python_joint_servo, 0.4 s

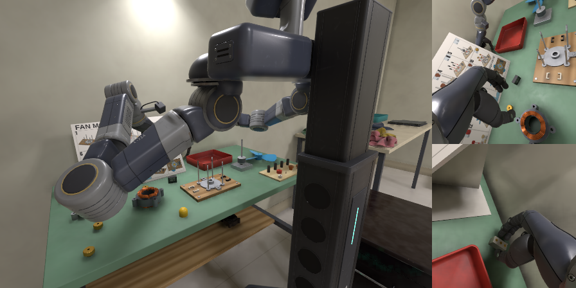R joints 7 70 -68 40 70 -48 -18, 698 -13 31, 7 0 -100, 73 68 5, 25, tips 15 27 124, 23 67 126, 6 67 125, -10 40 66, -21 39 59. L joints 83 65 -64 117 92 -89 -22, 378 265 173, 0 0 -100, -64 77 0, 45, tips 15 -17 124, 24 -77 125, 7 -77 125, -10 -40 66, -21 -39 59. Torso joints 527. Base. Camera -312 503 388, 78 -58 -26, -60 -80 -2
right.servo_j([0.128, 1.217, -1.193, 0.695, 1.216, -0.838, -0.314])
right.gripper.move(0.025)
right.move_thumb(0.015, 0.027, 0.124)
right.move_index(0.023, 0.067, 0.126)
right.move_middle(0.006, 0.067, 0.125)
right.move_ring(-0.010, 0.040, 0.066)
right.move_little(-0.021, 0.039, 0.059)
left.servo_j([1.453, 1.138, -1.116, 2.041, 1.605, -1.551, -0.386])
left.gripper.move(0.045)
left.move_thumb(0.015, -0.017, 0.124)
left.move_index(0.024, -0.077, 0.125)
left.move_middle(0.007, -0.077, 0.125)
left.move_ring(-0.010, -0.040, 0.066)
left.move_little(-0.021, -0.039, 0.059)
torso.move(0.527)
base.move(0.000, 0.000, 0.000)

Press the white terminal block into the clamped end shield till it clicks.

right.servo_j([0.122, 1.205, -1.190, 0.681, 1.215, -0.823, -0.327])
right.gripper.move(0.023)
right.move_thumb(0.015, 0.029, 0.124)
right.move_index(0.023, 0.064, 0.125)
right.move_middle(0.006, 0.065, 0.125)
right.move_ring(-0.010, 0.040, 0.067)
left.servo_j([1.454, 1.138, -1.115, 2.041, 1.606, -1.552, -0.387])
left.move_thumb(0.015, -0.016, 0.124)
